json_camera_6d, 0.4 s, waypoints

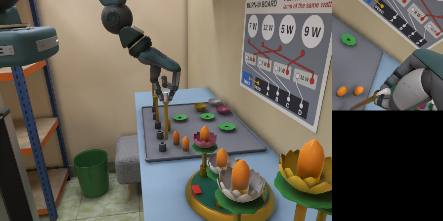R 1 -39 699, 3 93 36, 100 0 -9, 1, tips 15 34 124, 16 55 126, 7 44 65. Base. Camera 1193, -3 -93 -36
{"arm": {"position": [0.001, -0.039, 0.699], "rotation": [0.080, -0.362, 0.929, 0.996, -0.003, -0.087], "gripper": 0.001, "thumb": [0.015, 0.034, 0.124], "index": [0.016, 0.055, 0.126], "middle": [0.007, 0.044, 0.065]}, "base": [0.000, 0.000, 0.000]}

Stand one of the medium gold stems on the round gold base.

{"arm": {"position": [0.069, -0.047, 0.641], "rotation": [0.171, -0.361, 0.917, 0.985, 0.031, -0.172], "gripper": 0.001, "thumb": [0.017, 0.045, 0.121], "index": [0.018, 0.045, 0.122], "middle": [0.007, 0.045, 0.064]}, "base": [0.000, 0.000, 0.000]}
